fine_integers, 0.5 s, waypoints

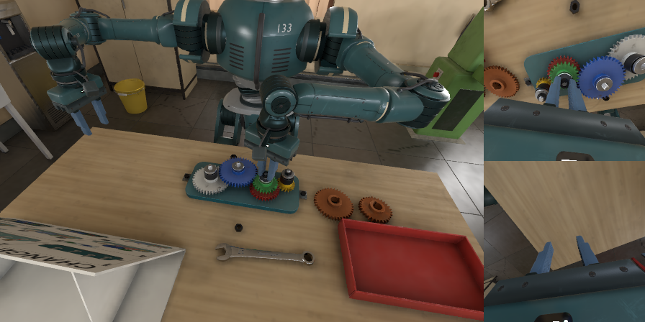R 365 -410 120, -1 0 -100, 97 -25 -1, 46. L 419 64 81, 0 0 -100, -45 -89 0, 16. Base. Camera 822 56 502, -71 -10 -69, -16 99 3
36510,-41021,12048,-24800,-19223,70,4589,41868,6425,8096,-30549,7262,41,1591,0,0,0

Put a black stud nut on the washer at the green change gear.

36521,-41030,12073,-24798,-19222,73,4589,41866,6427,7831,-21933,22490,39,910,-21,10,0
